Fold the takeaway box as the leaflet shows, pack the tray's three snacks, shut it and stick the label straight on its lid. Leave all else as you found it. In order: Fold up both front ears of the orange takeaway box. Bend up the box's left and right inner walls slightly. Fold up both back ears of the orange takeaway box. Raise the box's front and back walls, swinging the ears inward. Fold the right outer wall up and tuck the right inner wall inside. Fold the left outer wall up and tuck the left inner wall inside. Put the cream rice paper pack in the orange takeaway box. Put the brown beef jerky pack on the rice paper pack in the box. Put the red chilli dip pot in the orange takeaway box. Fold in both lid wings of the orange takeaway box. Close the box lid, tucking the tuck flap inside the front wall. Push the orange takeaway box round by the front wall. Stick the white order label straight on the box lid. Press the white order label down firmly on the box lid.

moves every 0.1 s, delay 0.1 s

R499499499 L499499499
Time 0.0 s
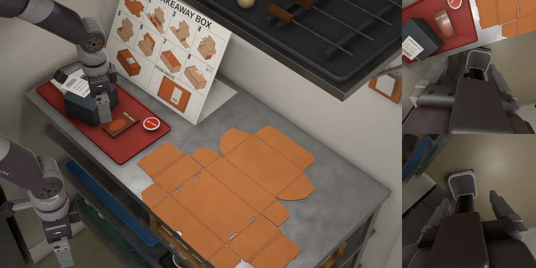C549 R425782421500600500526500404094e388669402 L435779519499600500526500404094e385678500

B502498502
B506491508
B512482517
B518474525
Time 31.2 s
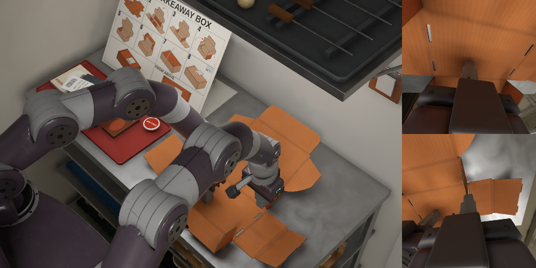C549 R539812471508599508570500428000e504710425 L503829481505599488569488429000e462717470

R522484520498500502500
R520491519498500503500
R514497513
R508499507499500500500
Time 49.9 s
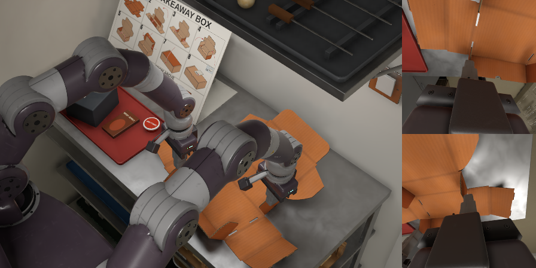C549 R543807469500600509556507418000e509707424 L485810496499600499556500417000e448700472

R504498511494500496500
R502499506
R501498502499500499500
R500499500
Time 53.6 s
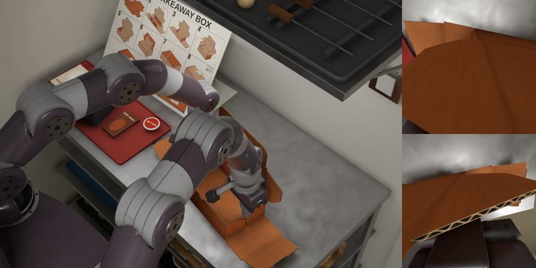C549 R528815463509599506556500417000e500703425 L495816503491599493557500418000e456716478

hold
L502509499
hold
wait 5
R503495497502499501500
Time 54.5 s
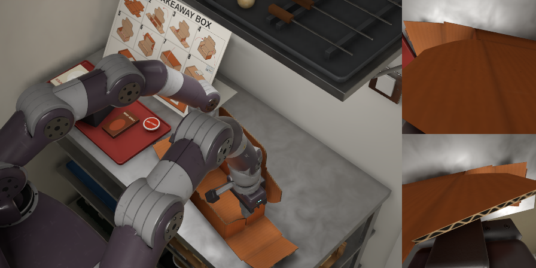C549 R528815463509599506556500417000e500703425 L495816503491599493557500418000e456716478

R506488493505498501500 L502509499500499499500
R515490485508499496500
R524498477509499491500 L501509499
R525501476509499490500
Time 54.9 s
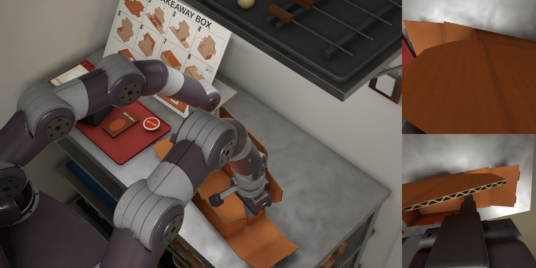C549 R533811458513598515558505419000e502697418 L496816503491599493557500418000e456716478

R524502478509500490500 L502509498
R525502477508501489500 L502509497
R528502474507501487500 L502509497
R530501471506501485500 L502509498
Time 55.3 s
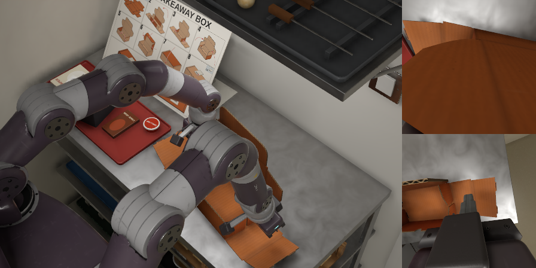C549 R543812448529592528559506419000e507697410 L496816503491599493557500418000e457716477

R530501471506502485500
R525507476508502491500 L501509499
R516518484512502501500
R508522490513502507500
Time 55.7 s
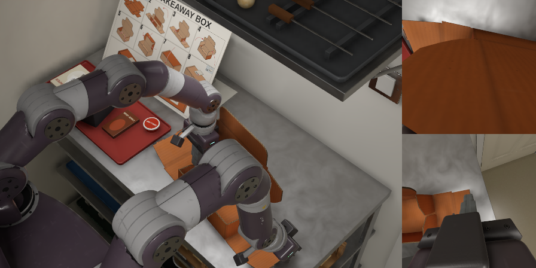C549 R555815436543582537558507419000e515703402 L496816502491599493557500418000e457716477

R505519494511501508500
R503513496508500506500
R502507498505500503500
R500503499
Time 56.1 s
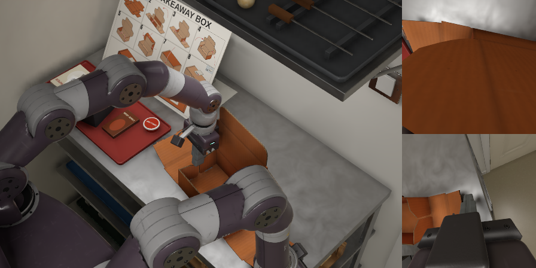C549 R557822433536579549555524420000e522710397 L497816502491599493557500418000e457716477

Re513499503
R500501500500500501500
hold
hold
